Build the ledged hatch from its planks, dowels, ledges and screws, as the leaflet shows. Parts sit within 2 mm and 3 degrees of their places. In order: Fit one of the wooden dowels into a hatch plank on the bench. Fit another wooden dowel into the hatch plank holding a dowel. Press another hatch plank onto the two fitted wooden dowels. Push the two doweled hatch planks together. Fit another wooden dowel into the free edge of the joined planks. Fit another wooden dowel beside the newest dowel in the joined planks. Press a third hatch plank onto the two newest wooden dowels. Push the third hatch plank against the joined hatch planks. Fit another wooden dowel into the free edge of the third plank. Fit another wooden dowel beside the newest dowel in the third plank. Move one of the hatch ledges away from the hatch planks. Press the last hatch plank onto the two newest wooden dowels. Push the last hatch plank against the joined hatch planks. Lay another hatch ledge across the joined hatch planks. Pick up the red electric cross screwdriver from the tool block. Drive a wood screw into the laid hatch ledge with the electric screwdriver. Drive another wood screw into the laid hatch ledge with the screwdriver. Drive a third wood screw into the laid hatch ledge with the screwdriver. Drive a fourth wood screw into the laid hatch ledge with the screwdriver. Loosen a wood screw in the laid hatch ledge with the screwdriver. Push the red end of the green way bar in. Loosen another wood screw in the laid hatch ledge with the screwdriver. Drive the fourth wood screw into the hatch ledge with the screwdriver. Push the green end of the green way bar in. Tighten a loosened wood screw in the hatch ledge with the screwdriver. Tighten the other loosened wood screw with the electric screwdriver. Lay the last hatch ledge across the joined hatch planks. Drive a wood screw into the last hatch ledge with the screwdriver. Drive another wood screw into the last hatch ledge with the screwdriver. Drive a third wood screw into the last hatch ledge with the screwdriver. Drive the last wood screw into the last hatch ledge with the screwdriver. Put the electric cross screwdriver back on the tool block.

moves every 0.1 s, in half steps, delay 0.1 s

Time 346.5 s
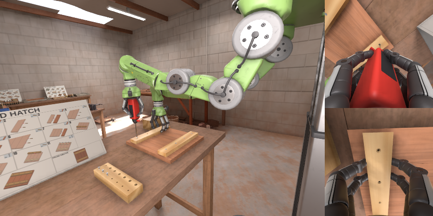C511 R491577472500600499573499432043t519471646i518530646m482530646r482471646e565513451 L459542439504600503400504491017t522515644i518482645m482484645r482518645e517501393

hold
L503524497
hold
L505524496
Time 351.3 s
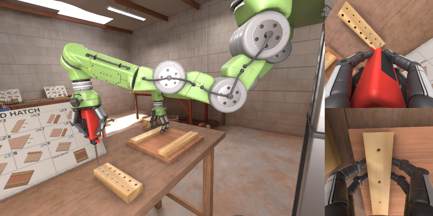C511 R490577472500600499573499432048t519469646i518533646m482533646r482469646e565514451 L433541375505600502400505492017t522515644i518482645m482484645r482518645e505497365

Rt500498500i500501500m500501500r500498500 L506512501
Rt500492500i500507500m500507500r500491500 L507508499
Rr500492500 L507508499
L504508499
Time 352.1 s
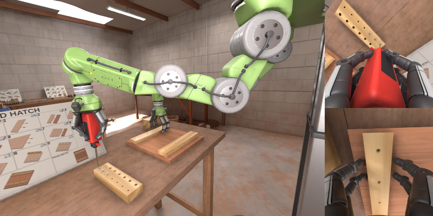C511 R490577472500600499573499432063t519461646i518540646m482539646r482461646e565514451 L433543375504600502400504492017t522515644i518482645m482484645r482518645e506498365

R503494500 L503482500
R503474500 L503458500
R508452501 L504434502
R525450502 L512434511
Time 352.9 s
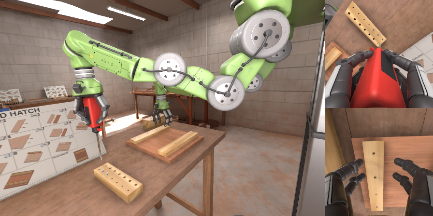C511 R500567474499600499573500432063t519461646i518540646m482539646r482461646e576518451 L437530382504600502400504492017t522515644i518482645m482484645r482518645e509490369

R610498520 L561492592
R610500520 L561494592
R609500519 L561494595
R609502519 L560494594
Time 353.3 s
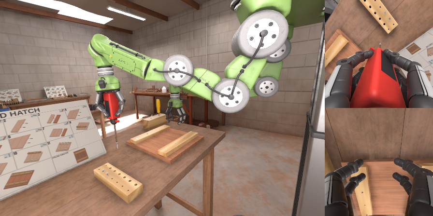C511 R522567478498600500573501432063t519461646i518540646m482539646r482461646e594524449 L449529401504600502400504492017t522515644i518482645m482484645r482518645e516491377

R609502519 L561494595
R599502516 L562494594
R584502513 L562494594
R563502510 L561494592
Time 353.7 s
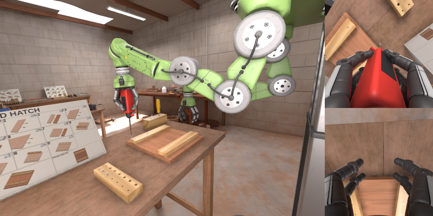C511 R542567482499600500573501432063t519461646i518540646m482539646r482461646e609526445 L461528420504600502400504492017t522515644i518482645m482484645r482518645e522491385

R543500508 L560494594
R522500505 L560494594
L560494594
L561494592
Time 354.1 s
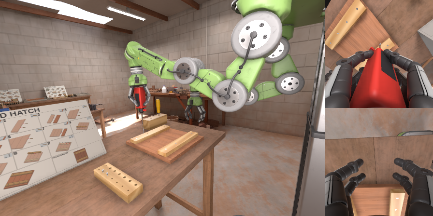C511 R550567483499600500573500432063t519461646i518540646m482539646r482461646e613526444 L472528440504600501400505492017t522515644i518482645m482484645r482518645e526491394

L561494592
L561492592
L561492592
L561494592e510498559
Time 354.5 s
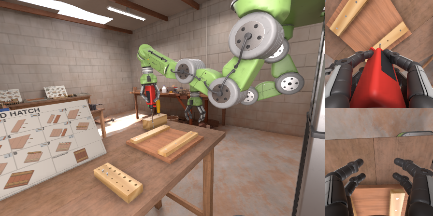C511 R550567483500600500573500432063t519461646i518540646m482539646r482461646e613526444 L484527460505600501400505492017t522515644i518482645m482484645r482518645e529491405

L560496591e515492558
L552502579e514492551
L542510564503498500500e512500539
Re497500503 L525522536e505520525
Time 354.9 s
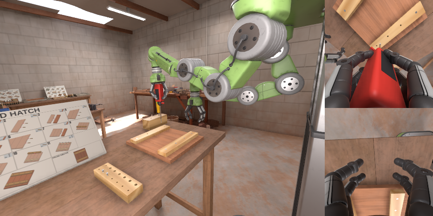C511 R550567484500600500573500432063t519461646i518540646m482539646r482461646e613526444 L494527476505600501400505492017t522515644i518482645m482484645r482518645e531489414

L507528512e502526509
L500520497
L499506496
hold
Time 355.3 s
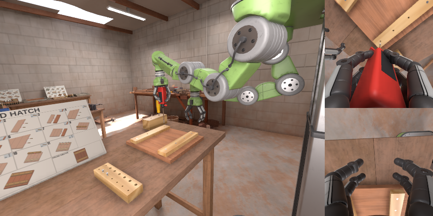C511 R550567484500600500573500432063t519461646i518540646m482539646r482461646e613526444 L498533482505600501400505491017t522515644i518482645m482484645r482518645e532493417

hold
hold
hold
R500500497 L501496494
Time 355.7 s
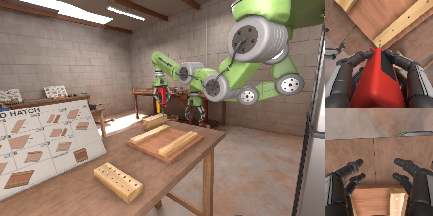C511 R550567483500600500573500432063t519461646i518540646m482539646r482461646e613526444 L497533482505600502400505491017t522515644i518482645m482484645r482518645e532493416

hold
hold
R502498496
hold
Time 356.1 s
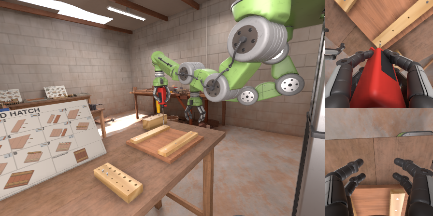C511 R550567483500600500573500432063t519461646i518540646m482539646r482461646e613526444 L497533481505600502400505491017t522515644i518482645m482484645r482518645e532493416

hold
L502502493
L504508489
L504514489
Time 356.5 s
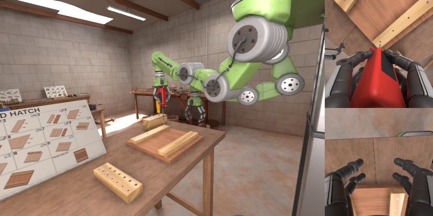C511 R550567483500600500573500432063t519461646i518540646m482539646r482461646e613526444 L497534480505600502400505491017t522515644i518482645m482484645r482518645e532494415

L503514495
L503516497
L502516499
L503514497e502502499
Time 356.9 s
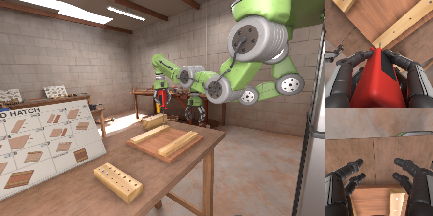C511 R550567483500600500573500432063t519461646i518540646m482539646r482461646e613526444 L498538480505600502401505491017t522515644i518482645m482484645r482518645e533498415

L502510496e502498496
L503510495e500502497
L502512493
L502508496
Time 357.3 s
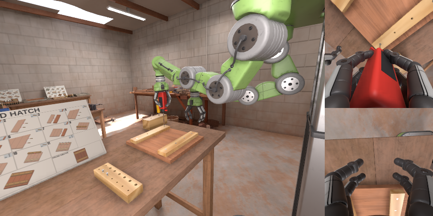C511 R550567483500600500573500432063t519461646i518540646m482539646r482461646e613526444 L498540480504600502400505491017t522515644i518482645m482484645r482518645e533498414

hold
L499508498
L494508499
hold
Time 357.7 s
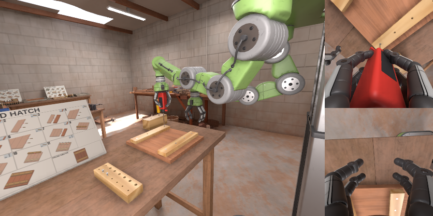C511 R550567483500600500573500432063t519461646i518540646m482539646r482461646e613526444 L498541480505600502401505491017t522515644i518482645m482484645r482518645e533498414

hold
hold
hold
hold
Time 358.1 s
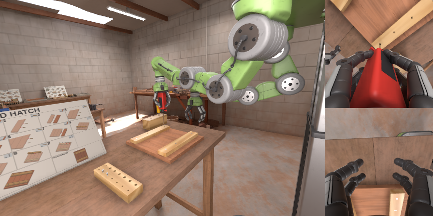C511 R550567483500600500573500432063t519461646i518540646m482539646r482461646e613526444 L497541480505600502401505491017t522515644i518482645m482484645r482518645e532498414

hold
hold
L501514494
L501520492
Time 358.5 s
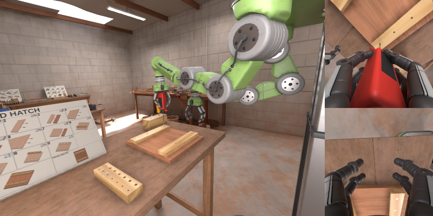C511 R550567483500600500573500432063t519461646i518540646m482539646r482461646e613526444 L497541480504600503401505491017t522515644i518482645m482484645r482518645e533498414

L501522492
L501524494
L499524496
L499524496
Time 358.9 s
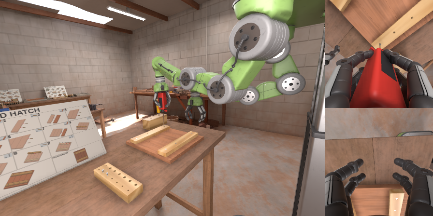C511 R550567483500600500573500432063t519461646i518540646m482539646r482461646e613526444 L497541480504600504401504491017t522515644i518482645m482484645r482518645e533499414

hold
L501526494
hold
hold
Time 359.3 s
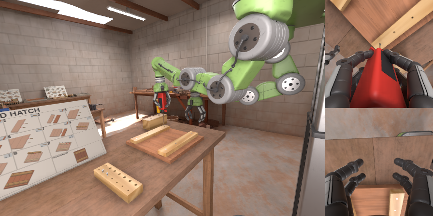C511 R550567483500600500573500432063t519461646i518540646m482539646r482461646e613526444 L497541480504600504401505491017t522515644i518482645m482484645r482518645e532499414

L501526494
hold
hold
L501526494
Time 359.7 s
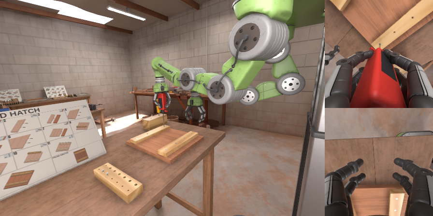C511 R550567483500600500573500432063t519461646i518540646m482539646r482461646e613526444 L497542480504600504401505491017t522515644i518482645m482484645r482518645e533500414

hold
hold
L501526494
hold
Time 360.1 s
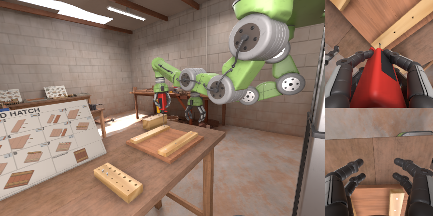C511 R550567483500600500573500432063t519461646i518540646m482539646r482461646e613526444 L497542480504600504401505491017t522515644i518482645m482484645r482518645e533500414

hold
L501526494
hold
L501526494
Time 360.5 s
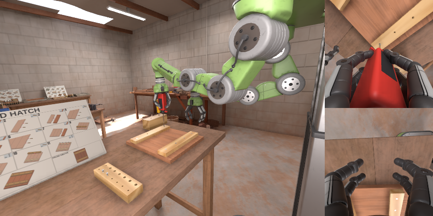C511 R550567483500600500573500432063t519461646i518540646m482539646r482461646e613526444 L497542480504600504401505491017t522515644i518482645m482484645r482518645e533500414

hold
L501526494
hold
L501526494
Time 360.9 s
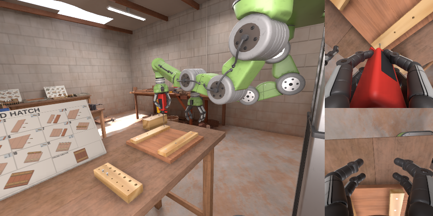C511 R550567483500600500573500432063t519461646i518540646m482539646r482461646e613526444 L497543480504600504401505490017t522515644i518482645m482484645r482518645e533500414

L501526494
L501526494
L501526494
L501526494
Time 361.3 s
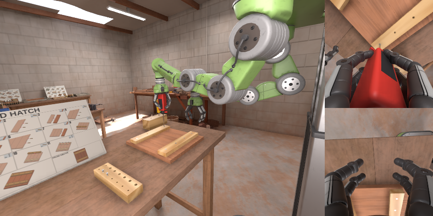C511 R550567483500600500573500432063t519461646i518540646m482539646r482461646e613526444 L497543480504600504401505490017t522515644i518482645m482484645r482518645e533501414

L501528494
hold
hold
hold
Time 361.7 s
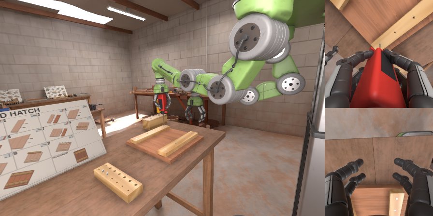C511 R550567483500600500573500432063t519461646i518540646m482539646r482461646e613526444 L497543480504600504401505490017t522515644i518482645m482484645r482518645e533501414

hold
hold
hold
hold
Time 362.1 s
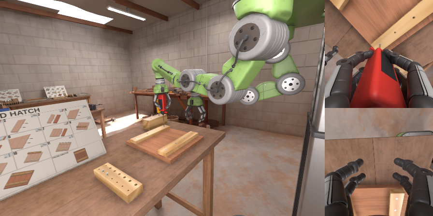C511 R550567483500600500573500432063t519461646i518540646m482539646r482461646e613526444 L497544480504600503401505490017t522515644i518482645m482484645r482518645e533501414

hold
hold
hold
L500514497
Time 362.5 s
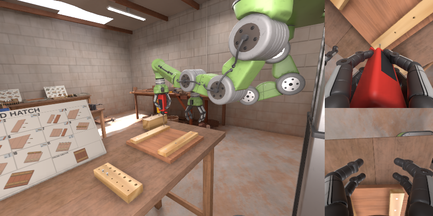C511 R550567483500600500573500432063t519461646i518540646m482539646r482461646e613526444 L497544480504600504401505490017t522515644i518482645m482485645r482518645e533501414

L502502499
L503490500
L502476499
L499458493
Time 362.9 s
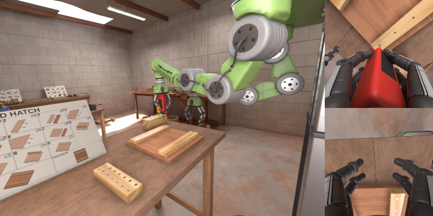C511 R549567483500600500573500432063t519461646i518540646m482539646r482461646e613526444 L497542480505600502401505491017t522515644i518482645m482484645r482518645e533499414

L496446483
L484456459
L468472436
L454486413
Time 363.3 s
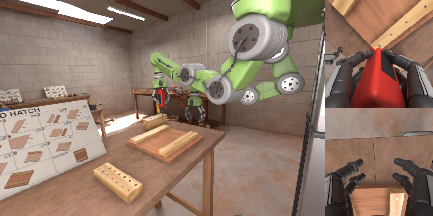C511 R550567483500600500573500432063t519461646i518540646m482539646r482461646e613526444 L494534473504600502400504491017t522515644i518482645m482484645r482518645e532494410

R499500498 L447492401
L444496395
L446496397
L447496399
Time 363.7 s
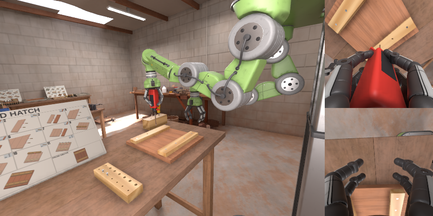C511 R549567483500600500573500432063t519461646i518540646m482539646r482461646e613526444 L483533453504600503400505491017t522515644i518482645m482484645r482518645e530495397

L446496397e486502452
L446496397e483504454
L446496397e483504457
L446496397e481498459
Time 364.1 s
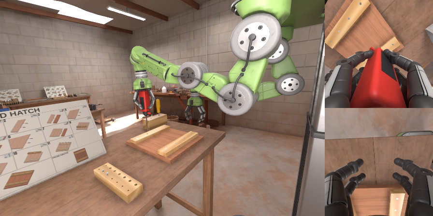C511 R549567483500600500573500432063t519461646i518540646m482539646r482461646e613526444 L473533435505600503400505491017t522515644i518482645m482484645r482518645e528495389

L447496396e480498460
L447496396e478494461
L447494399e476494462
L447494399e473494465
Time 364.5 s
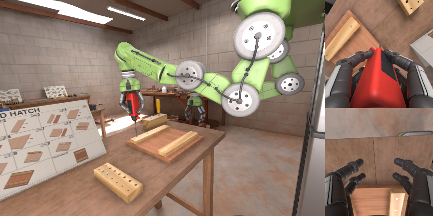C511 R549567483500600500573500432063t519461646i518540646m482539646r482461646e613526444 L462532414505600503401505491017t522515644i518482645m482484645r482518645e525495380

L447494399
L447496399
L450494399
L451494400e463496465
